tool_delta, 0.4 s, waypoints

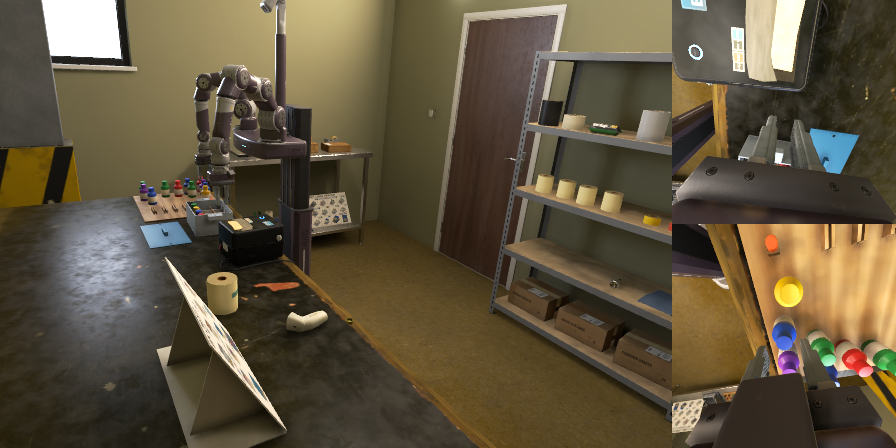R -685 615 2404, 0 100 0, -87 0 -49, 46. L -432 541 1731, 0 100 0, -88 0 -48, 22. Base. Camera 1622, 2 33 94, 100 -5 0

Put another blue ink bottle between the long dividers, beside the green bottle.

R499501511500500500496 L500500500 B500500500
